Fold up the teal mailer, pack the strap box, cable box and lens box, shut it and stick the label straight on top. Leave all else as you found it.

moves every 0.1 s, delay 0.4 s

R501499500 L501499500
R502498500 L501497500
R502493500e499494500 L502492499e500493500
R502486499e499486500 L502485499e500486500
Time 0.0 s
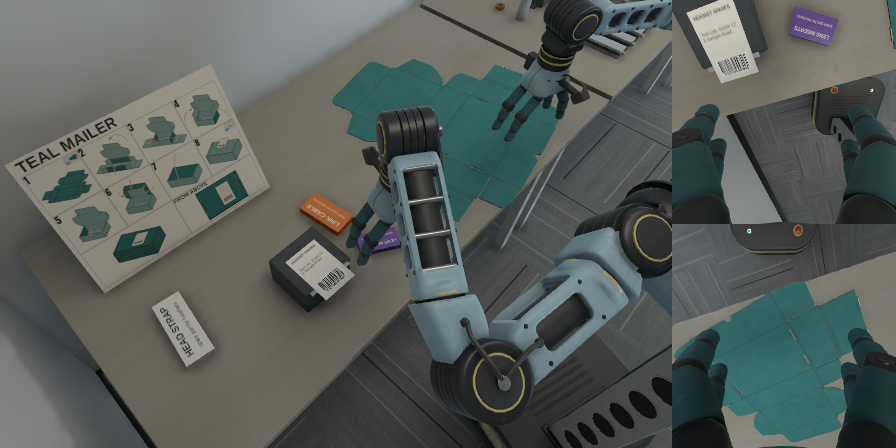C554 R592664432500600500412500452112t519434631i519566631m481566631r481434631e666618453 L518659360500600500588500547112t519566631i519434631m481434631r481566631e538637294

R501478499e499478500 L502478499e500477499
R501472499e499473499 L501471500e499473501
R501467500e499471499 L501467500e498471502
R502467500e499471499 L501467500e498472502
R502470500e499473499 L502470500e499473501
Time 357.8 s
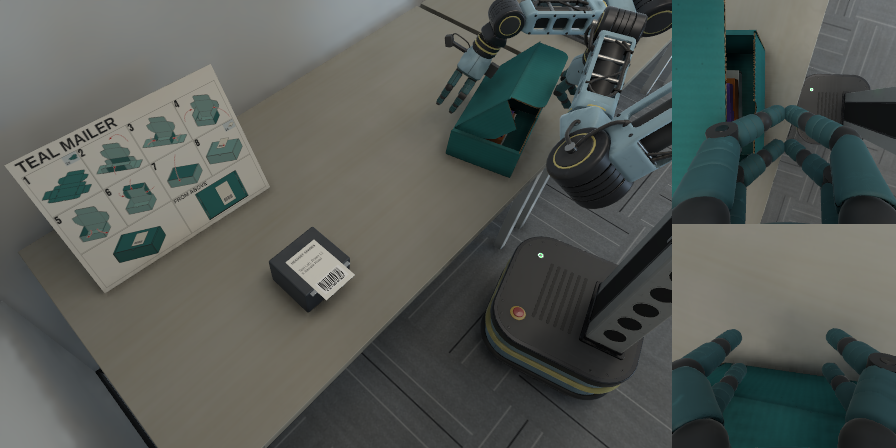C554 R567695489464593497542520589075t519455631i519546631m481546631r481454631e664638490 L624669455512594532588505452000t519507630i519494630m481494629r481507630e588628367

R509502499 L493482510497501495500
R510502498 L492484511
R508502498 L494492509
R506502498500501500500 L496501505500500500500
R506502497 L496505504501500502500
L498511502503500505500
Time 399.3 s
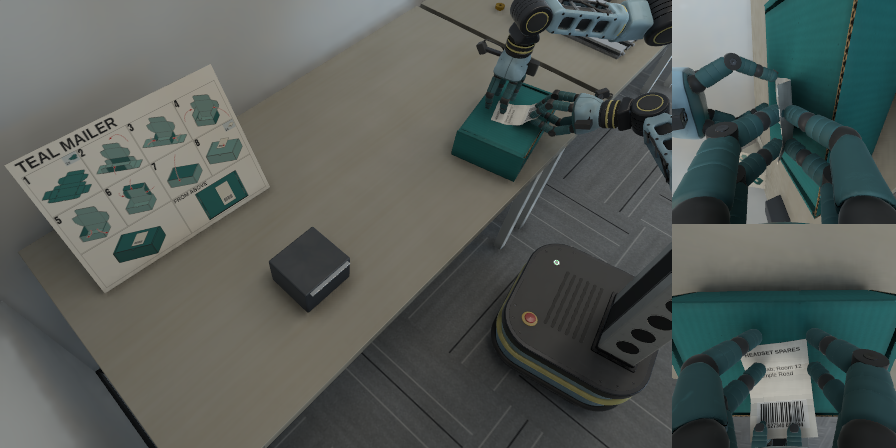C554 R594687479499600499556501583039t518472631i519528632m481531632r481474631e671641487 L612686463425542551535591477000t518506630i519494630m481495630r481506630e652653359

hold
L501500500
hold
R503500501
R511497513497500502500 L500499500
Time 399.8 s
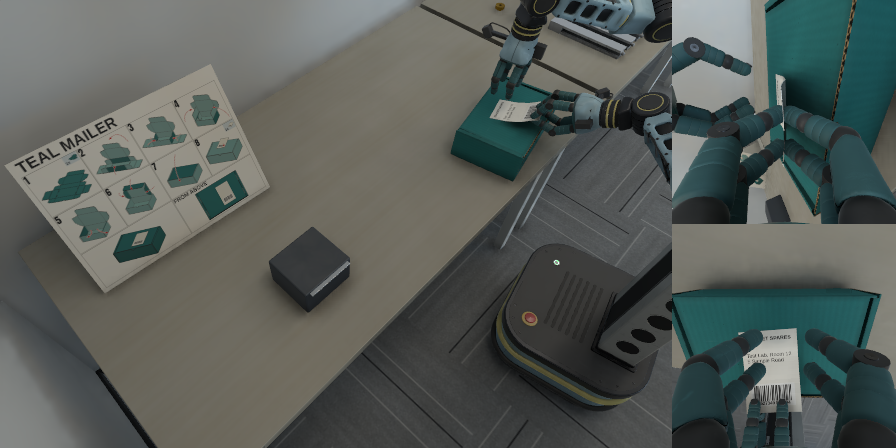C554 R596681481499600499556502583037t518474631i519527631m481527631r481474631e671641488 L613686463425542551535591476000t518505629i519495630m481495630r481506630e652653359

R521495526494500504500 L500497500500500501500
R529492536492500506500 L500496500501500501500
R531492538492500505500 L500495501501500502500
R522494527495500503500 L498491502
R511497513 L496487502501500502500
L494484502502500502500
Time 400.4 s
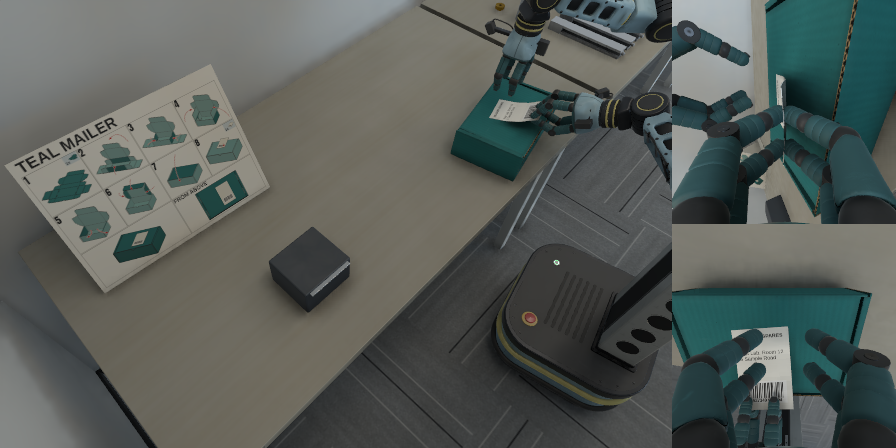C554 R600680486496600494556507583037t518474631i519527631m481527631r481474631e678643492 L612686463425542551535591477000t518505629i519495630m481495630r481506630e652653359

R501500500500500500500 L494483502502500503500
L494481504502500503500
L494481505502500503500
L493480505502500503500
L492482505
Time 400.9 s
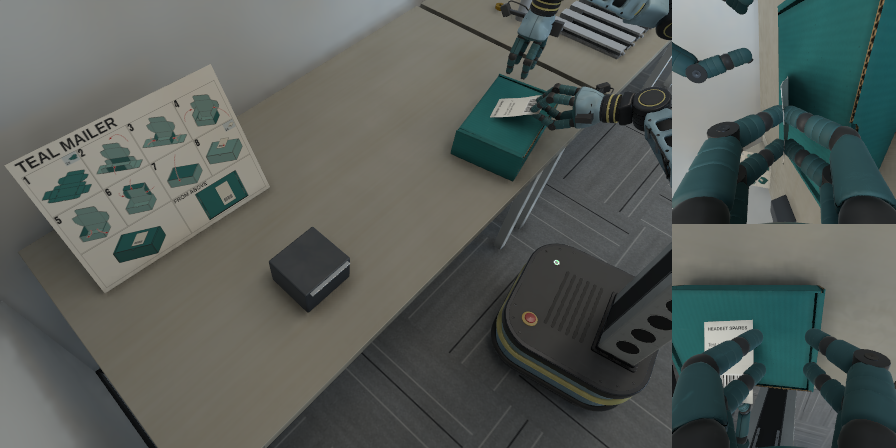C554 R606678494492599489555514582037t518474631i519527631m481527631r481474631e684644496 L611681464424539552532592478000t518505629i519495630m481495630r481506630e652653359

L494487503501500502500
hold
hold
hold
hold
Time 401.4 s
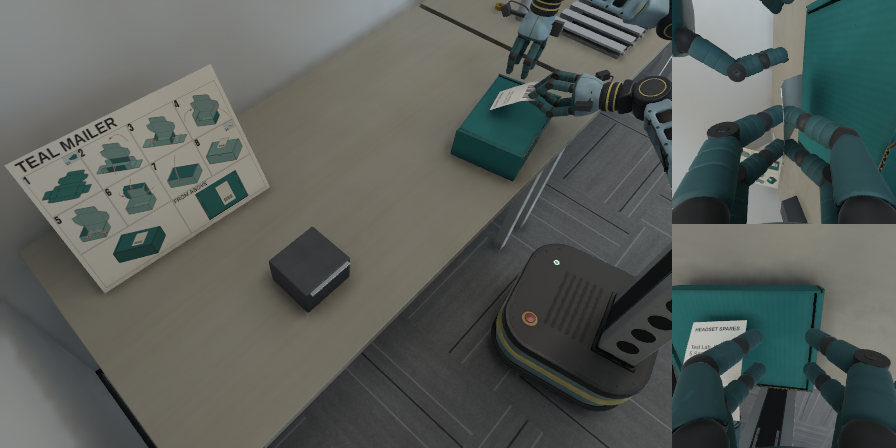C554 R607678495492599488555514582037t518474631i519527631m481527631r481474631e684644496 L608673466423535553529594480000t518505629i519495630m481495630r481506630e651653361

L496507498500505500500
L493513497500509500500t500481489m500531477r500468476
L493517497500508500500
L496517497
L499516498500502500500
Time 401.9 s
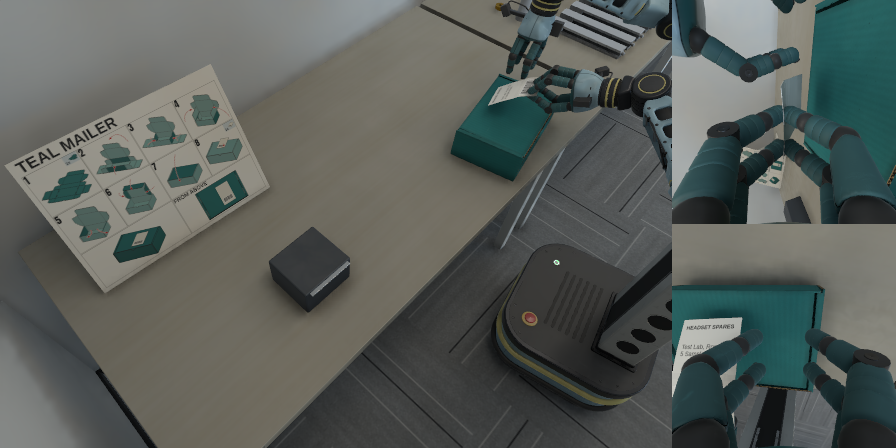C554 R607678495492599488555514582037t518474631i519527631m481527631r481474631e684644496 L607672467422534553528594481000t518505629i519495630m481495630r481506630e650653361

L501515499
L503513498
L504511497500500499500
L505510496499500498500
L506510496498500498500
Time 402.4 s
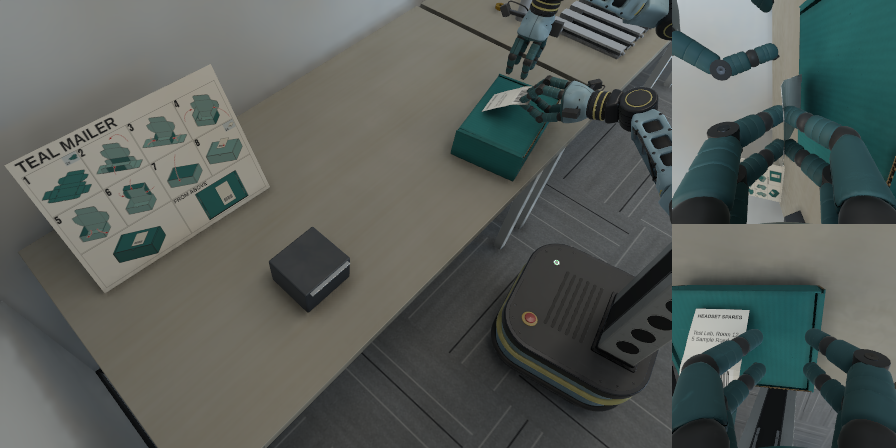C554 R606678495492599488555514582037t518474631i519527631m481527631r481474631e684644496 L605679466427534559526594478000t518505629i519495630m481495630r481506630e646653357

L506510496497500496500
L506509496497500495500
L504506497497500496500
hold
hold
